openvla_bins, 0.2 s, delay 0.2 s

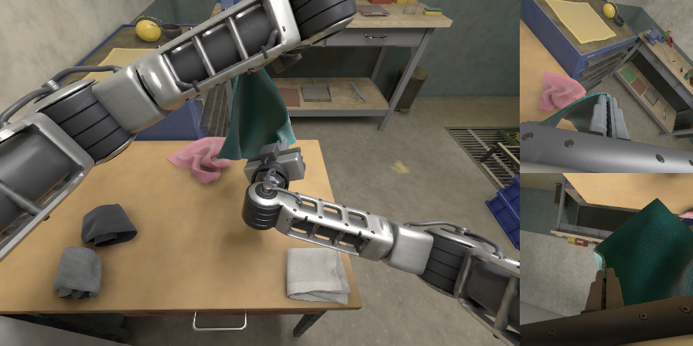R 52 -64 537, 23 -56 79, -91 17 39, 3. L -10 -218 418, -33 -23 92, 79 -60 13, 3. Base. Head 0 49. Camera 1348, 0 -66 -75

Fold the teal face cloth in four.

139 123 124 118 133 107 0 125 132 130 128 136 113 12 128 128 128 128 128
